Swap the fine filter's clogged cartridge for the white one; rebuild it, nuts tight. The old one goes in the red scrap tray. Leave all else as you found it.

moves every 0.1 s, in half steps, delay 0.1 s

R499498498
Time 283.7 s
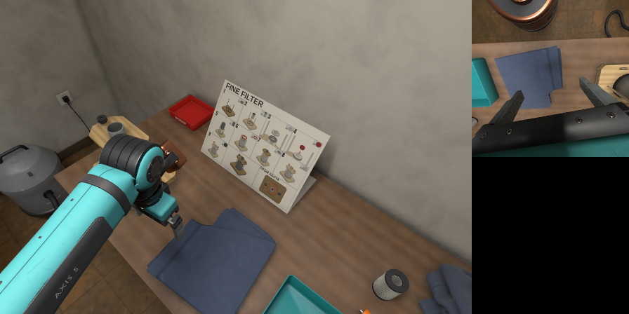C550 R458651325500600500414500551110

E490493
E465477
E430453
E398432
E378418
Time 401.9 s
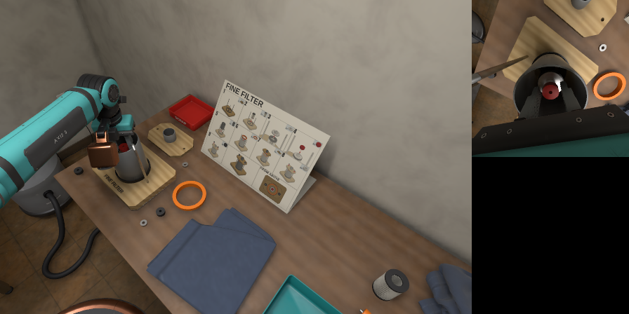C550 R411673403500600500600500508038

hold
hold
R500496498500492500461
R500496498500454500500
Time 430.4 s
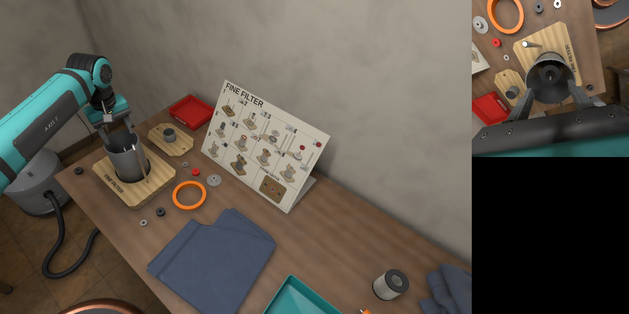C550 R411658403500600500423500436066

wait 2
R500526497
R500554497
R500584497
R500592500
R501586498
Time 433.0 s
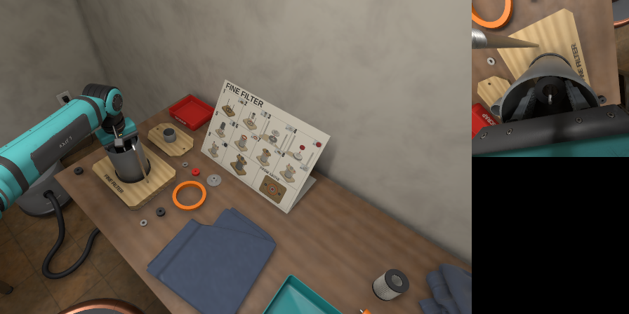C550 R411680403500600500423500436056

R501464498
R500432497
R500406497
R500376497
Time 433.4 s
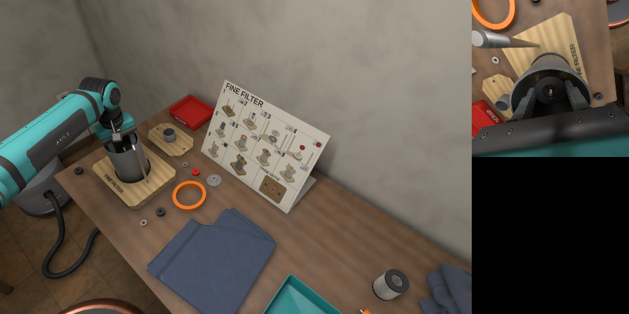C550 R411673403500600500423500436056

R501356498
R501346498
R502352501
R509380515
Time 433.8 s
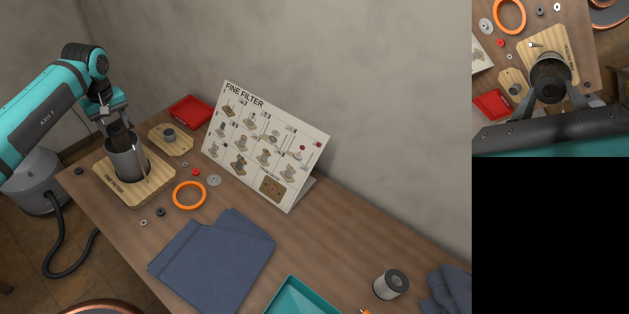C550 R411648403500600500423500436056

R519414534
R537464565
R553504590
R564536610
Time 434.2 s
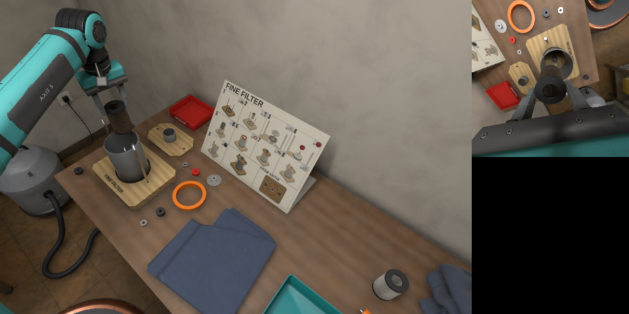C550 R415634410500600500423500436056

R568552621
R570556623
R570558623
R570558623
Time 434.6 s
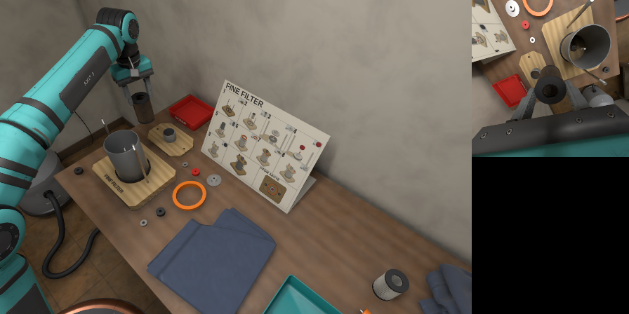C550 R427643433500600500423500436056

R570558623
R570558623
R571558621
R570558623
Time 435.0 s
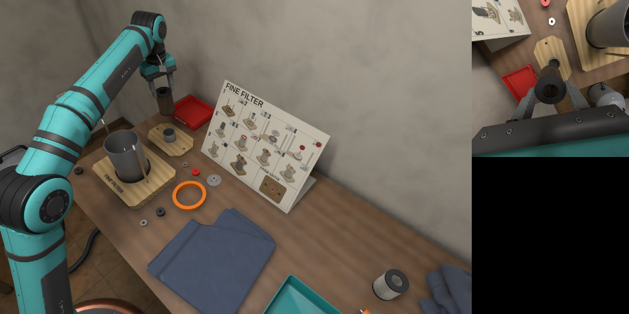C550 R440654455500600500423500436056

R568558618
R560556604
R548552581
R529542547
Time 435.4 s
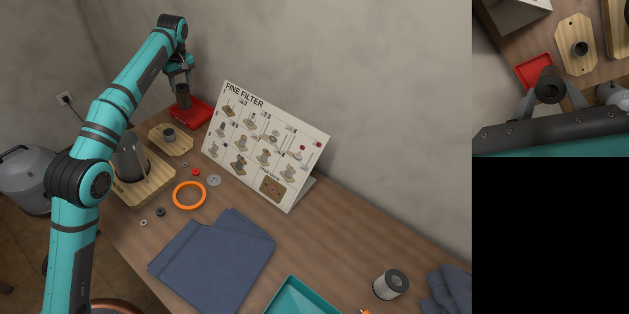C550 R451665476500600500423500436056

R515532523
R505518504
R501510498
hold
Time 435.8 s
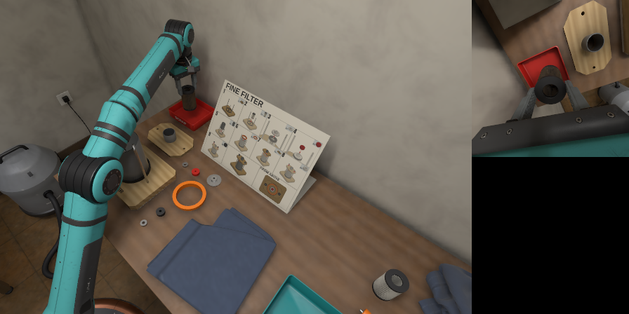C550 R454671481500600500423500436056

R501500498
hold
hold
hold
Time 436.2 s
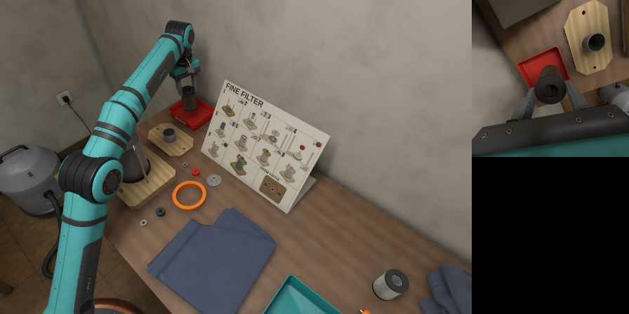C550 R454672481500600500423500436056

R501502508
R500510518
R500532518
R501550508
R501560498
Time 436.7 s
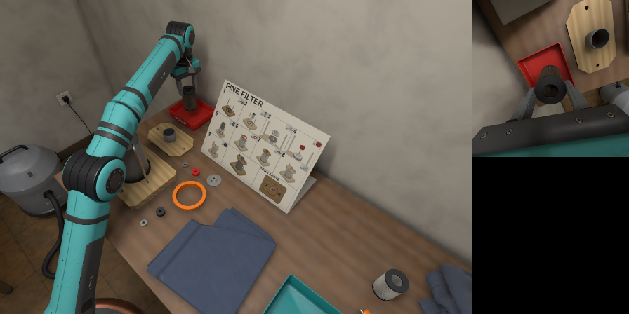C550 R454674484500600500423500436056

R501560496
R501550496
R500538497
R500518497
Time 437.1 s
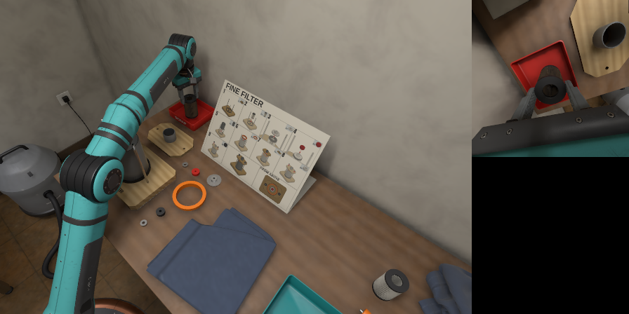C550 R454686484500600500423500436056

R500506497
hold
hold
hold
R501498498500500500510
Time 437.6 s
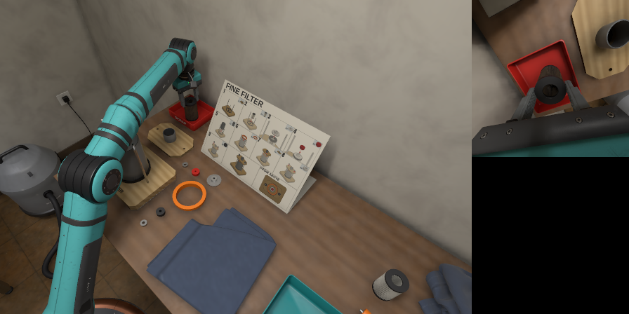C550 R454688484500600500423500436056

hold
hold
hold
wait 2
R502470494
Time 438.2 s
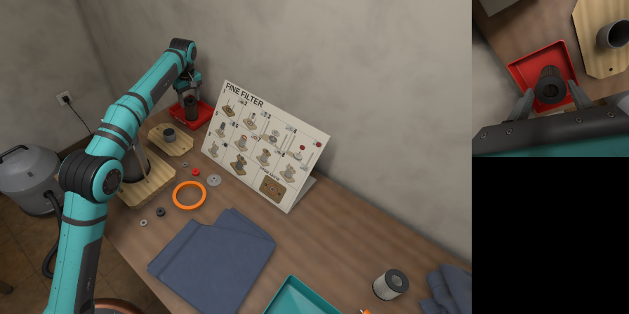C550 R454688484500600500423500436066

R503446487
R510430459
R517438426
R528452388
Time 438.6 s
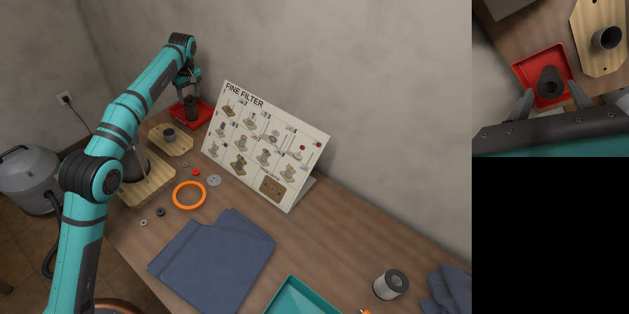C550 R455682482500600500423500436066

R534462365
R538470353
R539470348
R538472347
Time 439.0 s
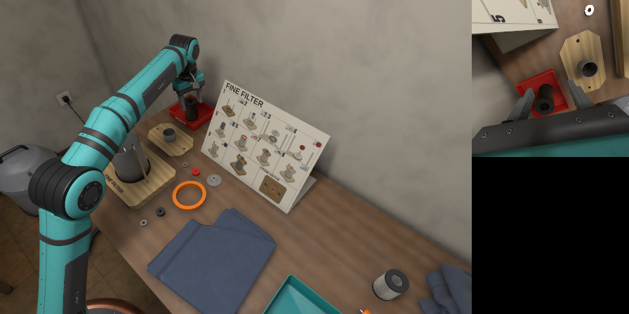C550 R461674460500600500423500436066

R538472347
R538472347
R540470349
R541472350
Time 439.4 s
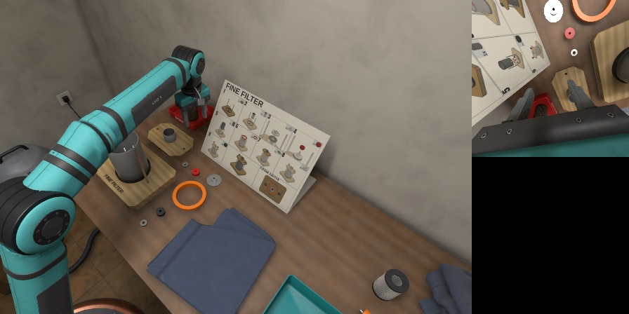C550 R468670433500600500423500436066

R546474351
R556478354
R565482356
R577488364
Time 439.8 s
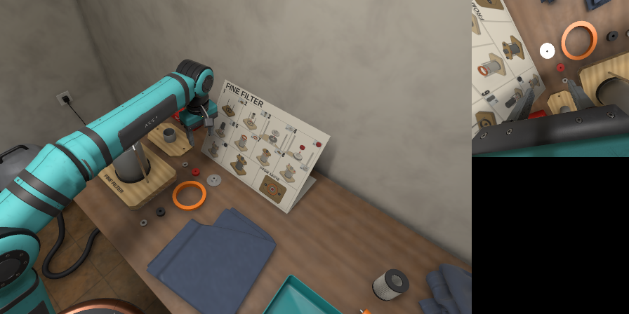C550 R476666406500600501423500436066

R587494370
R601500381
R612506390
R621512401
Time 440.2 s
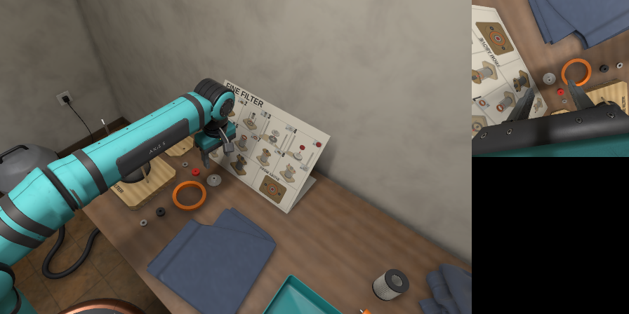C550 R491665383500600501423500436066

R626516407
R629518412
R630518412
R631518414
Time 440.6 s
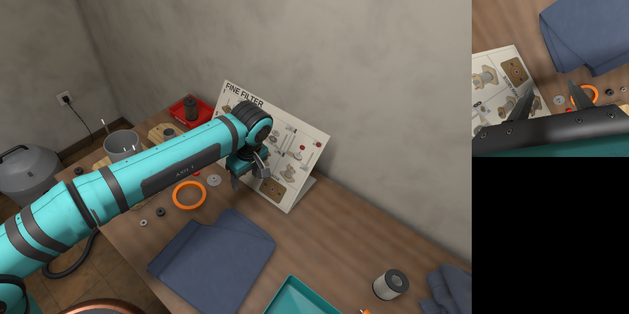C550 R513668366499600501423500436066

R631518414
R631516414
R631518414
R631518414
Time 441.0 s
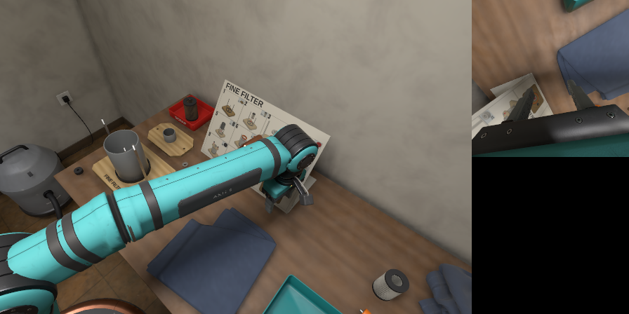C550 R536671350499600501423500436066

R631518414
R631518414
R629518412
R631518414
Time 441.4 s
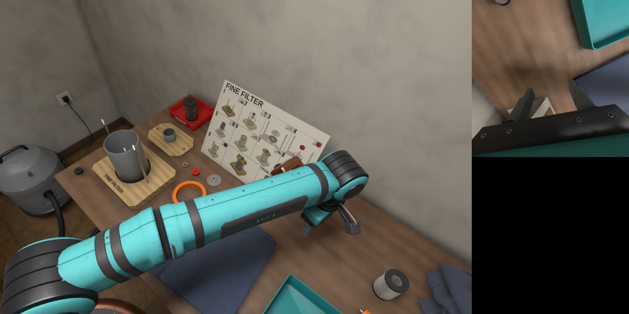C550 R560675334499600501423500436066

R629518412
R630518412
R627518413
R613516422
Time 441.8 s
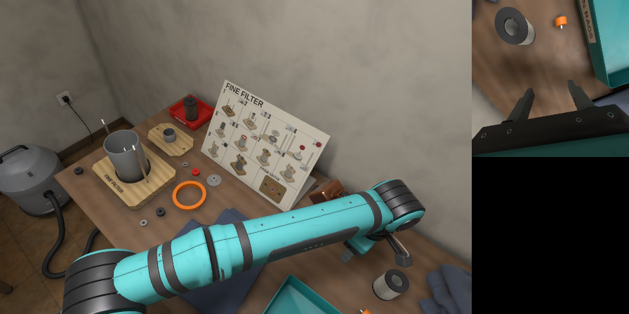C550 R583678319499600500423500436066

R595514436
R565508455
R541504472
R520500485
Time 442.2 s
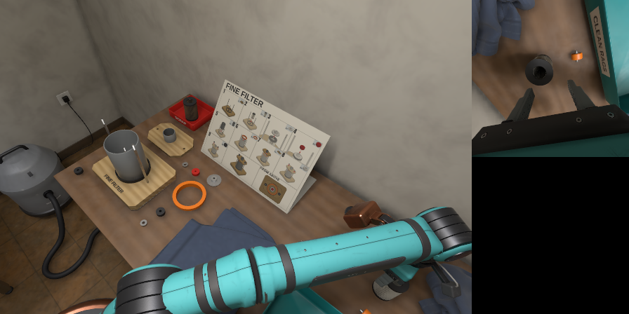C550 R601682306499600500423500436066

R509498492
R504498495500500500500
hold
hold
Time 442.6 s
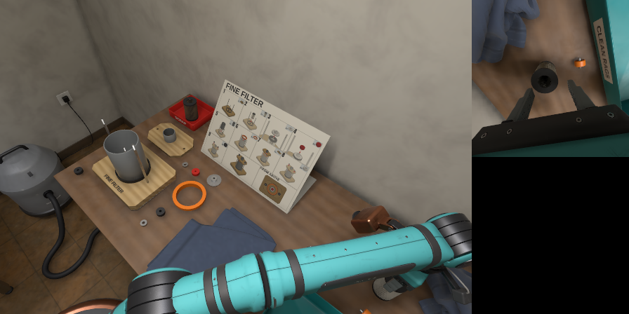C550 R605682304500600500423500436066

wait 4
R494496501
hold
hold
R497496500
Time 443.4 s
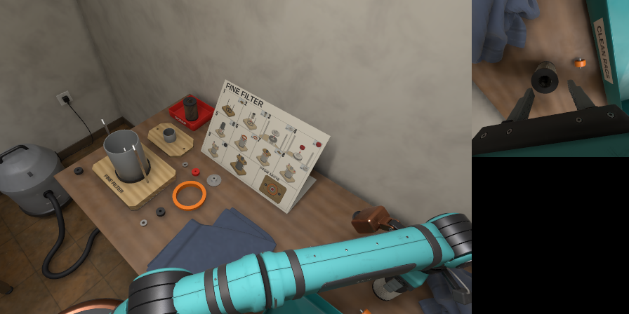C550 R605682304500600500423500436066

hold
hold
R511504499
R521514499
R521532499
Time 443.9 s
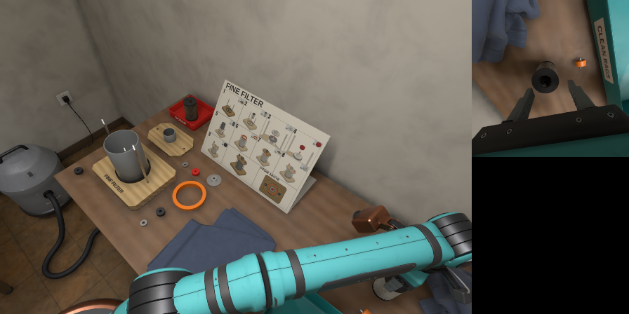C550 R606682305500600500423500436066

R508542499
R498530499
hold
hold
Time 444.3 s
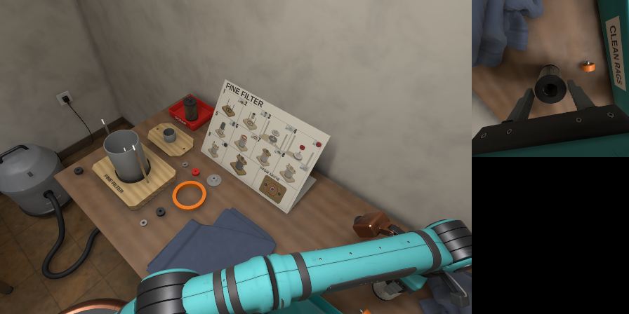C550 R608689305500600500423500436066

hold
R497480500
R497462500
R496456499
R497466497
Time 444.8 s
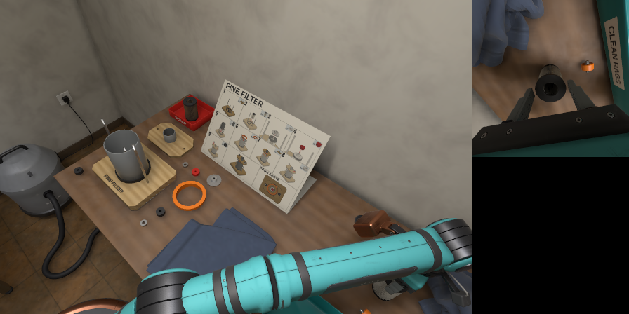C550 R608687305500600500423500436066

R498480499
R498486499
hold
hold
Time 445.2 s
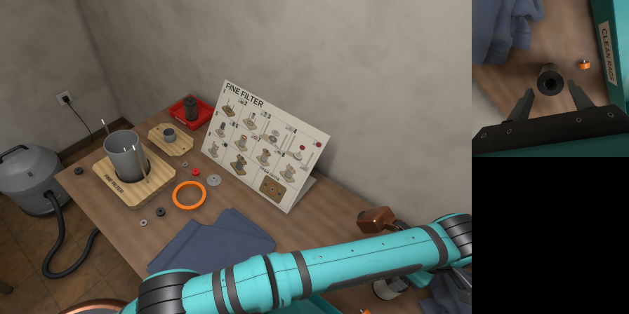C550 R608682305500600500423500436066

hold
hold
R497512500
R497528500
R497538500
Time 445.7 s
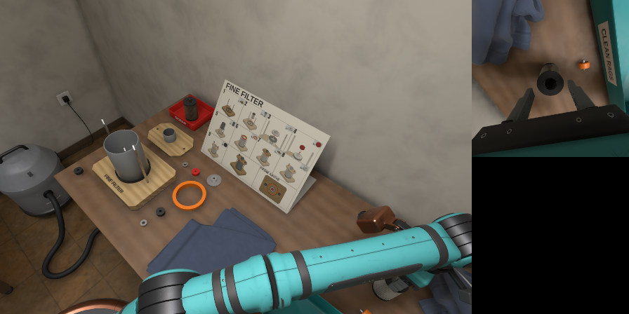C550 R608682305500600500423500436066

R497532500
R496518499
hold
hold
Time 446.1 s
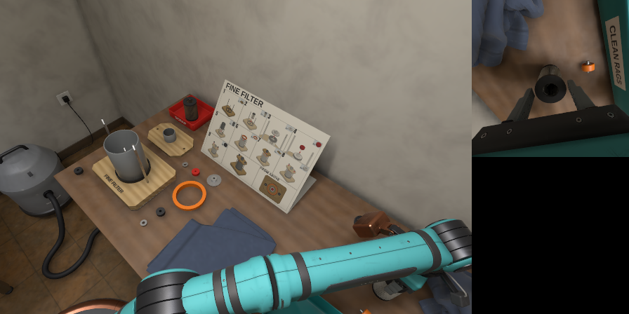C550 R608689305500600500423500436066

hold
hold
R498496499500500500460
R498496499500500500460
R498496499500500500460
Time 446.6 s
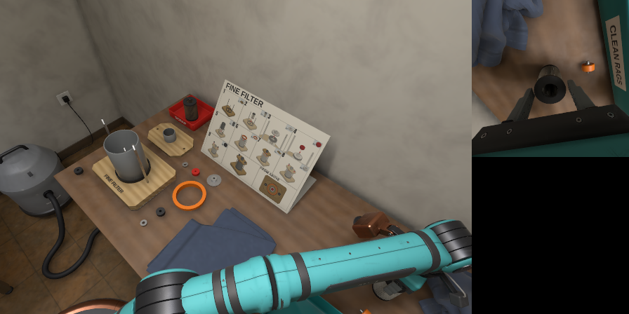C550 R608689305500600500423500436060

R497496500500500500490
R497496500500500500490
R497496500500500500490
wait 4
R498468499
R496438499
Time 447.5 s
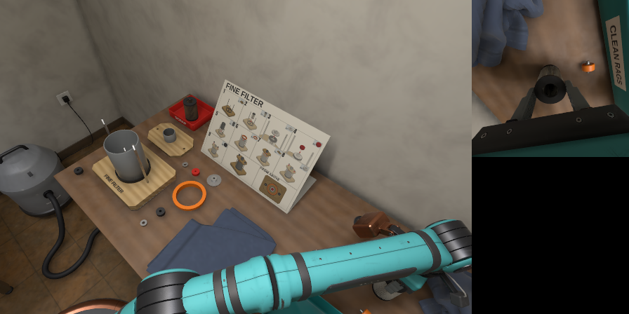C550 R608689305499600500423500436056

R487414503501506498500
R473414511501512498500
R440428529498520499500
R406444546498524499500
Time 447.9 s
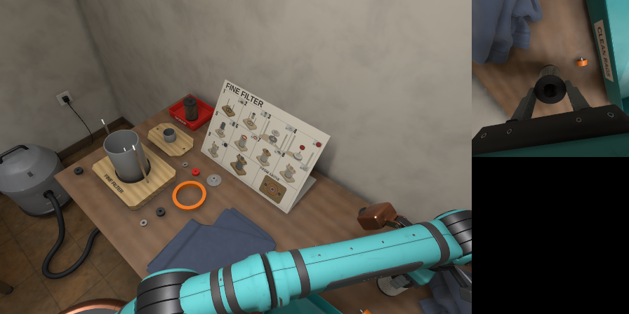C550 R606677305500600501421500439056

R378454560500528500500
R367456563501532498500
R363458565502532501500
R363460566500534500500
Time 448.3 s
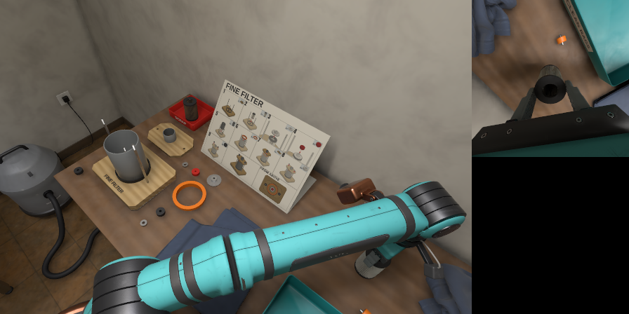C550 R588669315500600500412500453056

R362458566502532501500
R361458567502534501500
R364458566502532501500
R363460567500534500500
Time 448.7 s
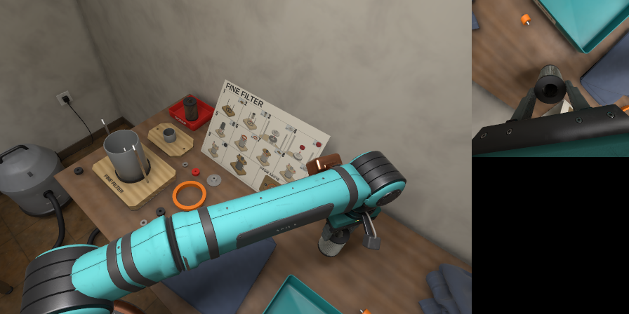C550 R563662327500600500404500473056

R364460566500532500500
R363458568502532500500
R363458567502532500500
R363458567502534502500
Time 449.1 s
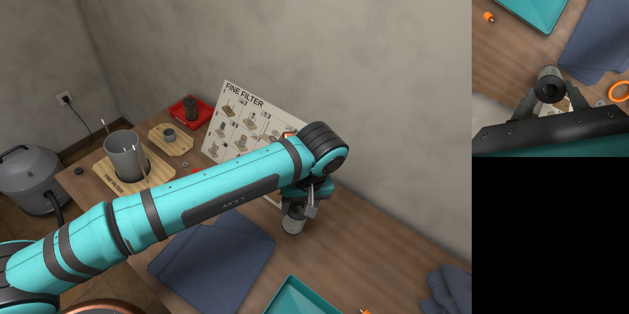C550 R539655339501600499400501493056

R363460566500534502500
R363460566500534502500
R362460568502532500500
R362460567502532500500
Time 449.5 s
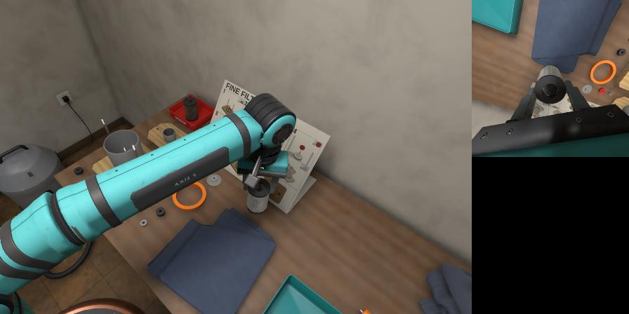C550 R515649351500600499401500515056

R363458567502532500500
R362458566500534502500
R362460568501534502500
R363460566501532502500
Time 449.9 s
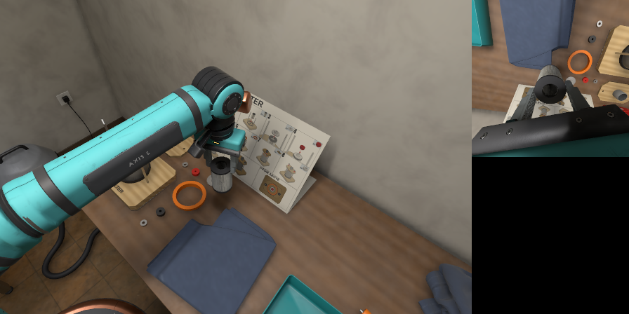C550 R490642363501600500406501535056

R363460567500532500500
R363460566502532499500
R364460568501534502500
R365460567501534502500
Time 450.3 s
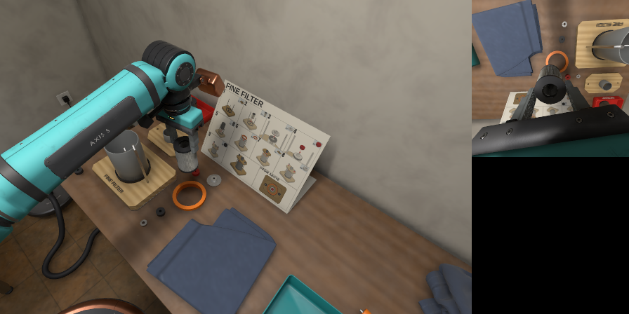C550 R466635375501600499416501554056

R364460568501534502500
R363460566501532502500
R362462567501532501500
R364470567501532501500
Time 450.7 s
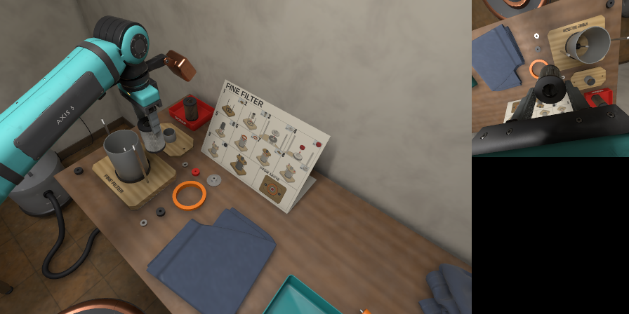C550 R441628387501600500429501570056

R373492565501532501500
R385518558502530501500
R414546543500526503500
R443562527499522502500
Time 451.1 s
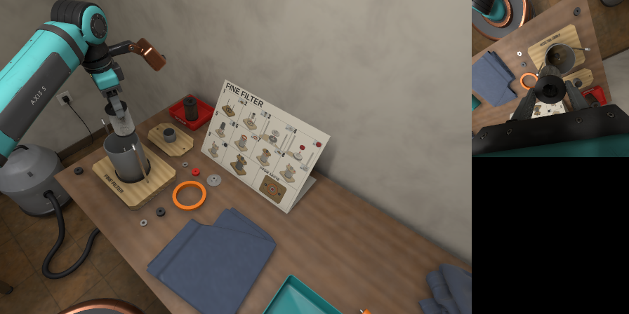C550 R418626399501600500445500583056

R474558512499516502500
R491542504502510501500
R498524499
R499512497
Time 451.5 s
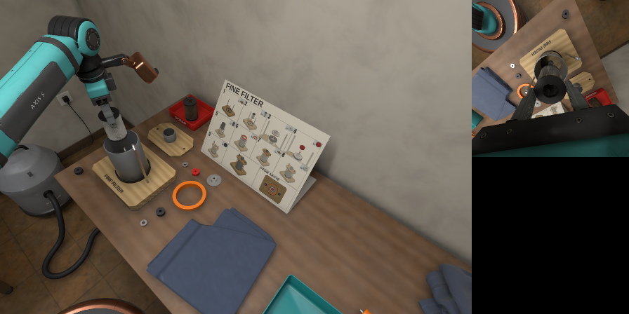C550 R411637403500600499454501589056

R499504497500502500500
hold
hold
hold
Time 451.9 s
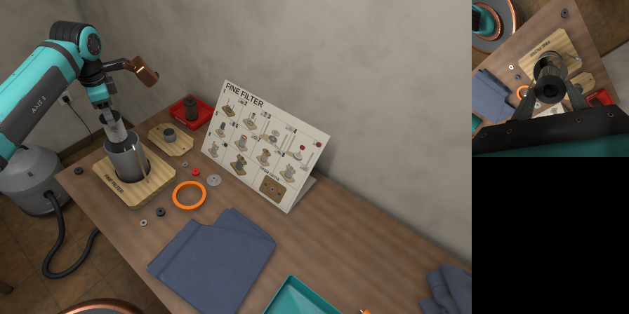C550 R410639403500600500456500590056

hold
hold
hold
R504498497
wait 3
R502522496
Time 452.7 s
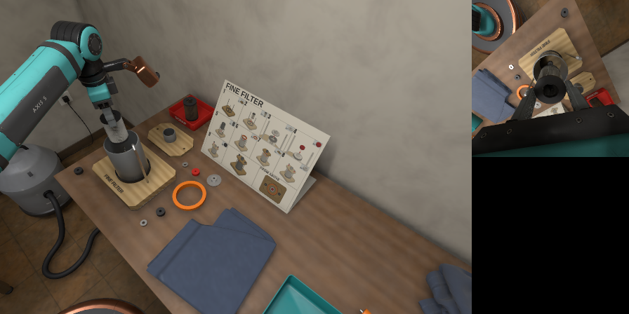C550 R411639403500600500456500590056

R502548496
R502574496
R501582498
R499586497
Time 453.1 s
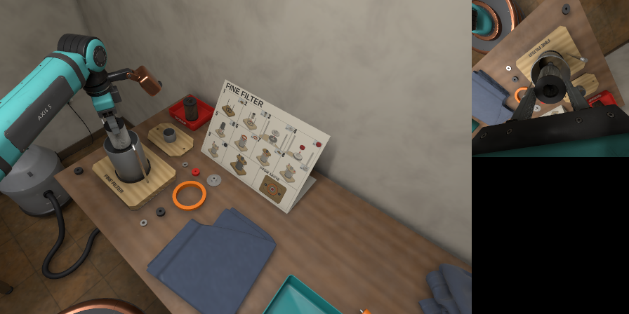C550 R411648403500600500456500590056

R499586497
R500586496
R502584496
R501580498
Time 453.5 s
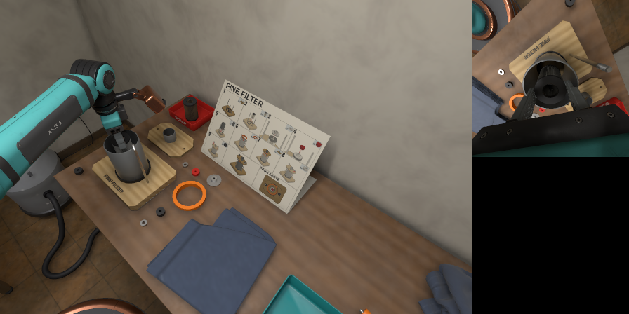C550 R411664403500600500456500590056

R501572498
R499554497
R499536497
R499522497
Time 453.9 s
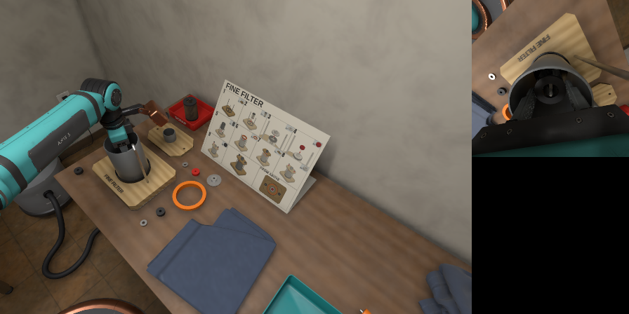C550 R411677403500600500456500590056

R501520498
hold
hold
hold
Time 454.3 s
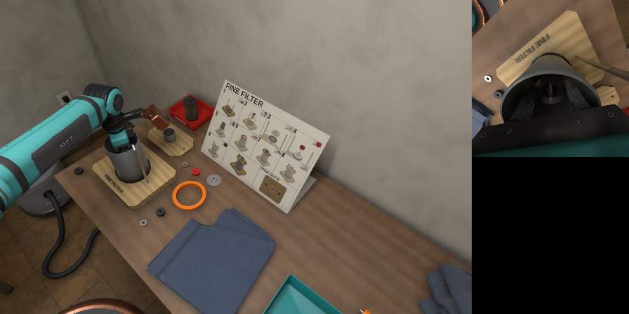C550 R411680403500600500456500590056

R499500497500500500510
hold
hold
R501496498
